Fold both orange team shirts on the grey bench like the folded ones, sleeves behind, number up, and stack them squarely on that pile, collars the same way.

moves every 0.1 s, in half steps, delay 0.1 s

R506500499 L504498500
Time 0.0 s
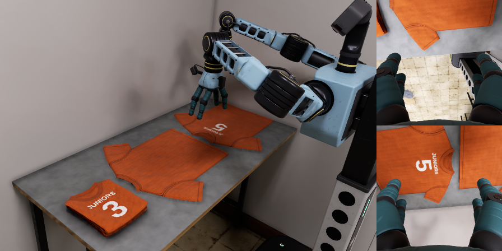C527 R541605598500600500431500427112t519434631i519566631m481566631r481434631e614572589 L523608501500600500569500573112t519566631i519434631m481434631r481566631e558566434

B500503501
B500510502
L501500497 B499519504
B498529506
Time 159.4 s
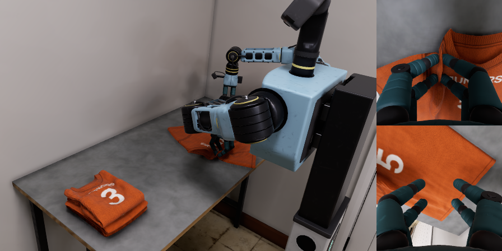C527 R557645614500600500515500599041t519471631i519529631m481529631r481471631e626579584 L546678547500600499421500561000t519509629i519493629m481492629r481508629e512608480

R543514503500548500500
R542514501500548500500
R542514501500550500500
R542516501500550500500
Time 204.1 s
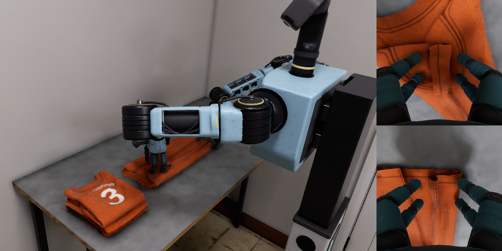C527 R532676567489599508579514440054t519465631i519535631m481535632r481465631e606592584 L478675512495599513462486591054t519535631i519465631m481465631r481535631e474592435

hold
L502498499
R498498501 L499498503
R492498506 L497500508
R485498511 L495500518
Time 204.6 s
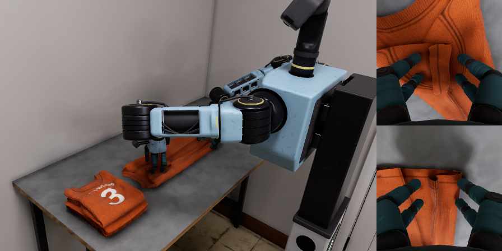C527 R532676567489599508579514440054t519465631i519535631m481535632r481465631e606592584 L478675513495599513462486591054t519535631i519465631m481464631r481535631e474592435

R479496516502500499500 L492498526
R474496520 L489496534
R469496525 L486492537
R468496525 L485490540
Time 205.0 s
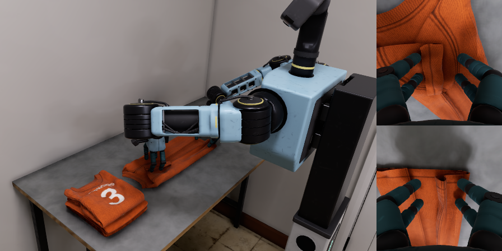C527 R529676569489599509579514440054t519465631i519535631m481535632r481465631e603592584 L476675516495599513462486591054t519535631i519465631m481464631r481535631e475592438

R468496525500500500500 L485486540
R466496526 L486486543
R465496524 L485486544500502500500
R469494523500498500500 L487486539
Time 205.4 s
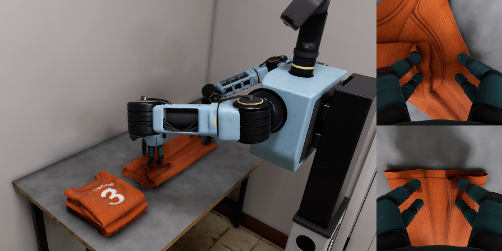C527 R524675574490599508579513440054t519465631i519535631m481535632r481465631e599593583 L474674523495599513462486591054t519535631i519464631m481464631r481535631e476593444

R476490515499496498500 L487482530498504501500
R488474508499494498500 L490470517496508502500
R496460500498490496500 L492460506494512501500i500501500m500501500
R502456495498486496500 L495458498494514501500
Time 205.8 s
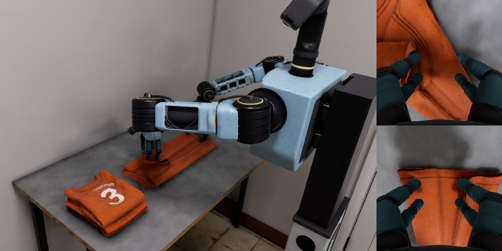C527 R519674577490599508580512441054t519465631i519535631m481535632r481465631e596593582 L471671529495599512464487592054t519535631i519464631m481464631r481535631e478592449

R504460489498484495500t500501500i500498500m500498500r500502500 L497462493495516498500t500499500r500499500
R507466486499482494500t500505499i500493499m500493499r500507499 L496468491495516498500t500496499i500506499m500506499r500493499
R508470483499482494500t500501500i500499500m500499500r500501500 L497472488495518498500t500499500i500501500m500501500r500499500
R511472480498482495500t500505499i500494499m500494499r500506499 L500476485496518500500t500496499i500507499m500507499r500493499
